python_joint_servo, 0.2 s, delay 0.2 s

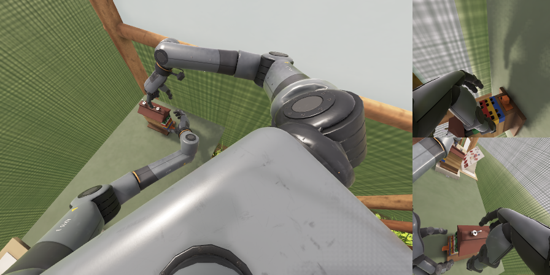R joints 47 50 -49 97 90 -63 -40, 571 -98 218, 0 0 -100, 12 99 0, 52, tips 17 0 124, 28 93 125, 6 44 75, -13 40 67. L joints 39 8 -93 71 -34 -68 38, 512 -107 85, 76 45 -47, -51 86 1, 78, tips 17 1 124, 28 -94 125, 6 -94 125, -17 -94 121. Torso joints 795. Base. Camera 100 -34 727, 35 -24 -91, -57 -83 0
right.servo_j([0.812, 0.880, -0.857, 1.698, 1.573, -1.093, -0.703])
right.gripper.move(0.052)
right.move_thumb(0.017, 0.000, 0.124)
right.move_index(0.028, 0.093, 0.125)
right.move_middle(0.006, 0.044, 0.075)
right.move_ring(-0.013, 0.040, 0.067)
left.servo_j([0.675, 0.147, -1.617, 1.248, -0.594, -1.189, 0.663])
left.gripper.move(0.078)
left.move_thumb(0.017, 0.001, 0.124)
left.move_index(0.028, -0.094, 0.125)
left.move_middle(0.006, -0.094, 0.125)
left.move_ring(-0.017, -0.094, 0.121)
torso.move(0.795)
base.move(0.000, 0.000, 0.000)

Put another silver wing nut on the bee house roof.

right.move_middle(0.006, 0.044, 0.074)
right.move_ring(-0.013, 0.040, 0.066)
left.servo_j([0.678, 0.154, -1.612, 1.247, -0.591, -1.177, 0.666])
left.gripper.move(0.077)
left.move_thumb(0.017, 0.000, 0.124)
left.move_index(0.028, -0.092, 0.125)
left.move_middle(0.006, -0.093, 0.125)
left.move_ring(-0.017, -0.093, 0.121)
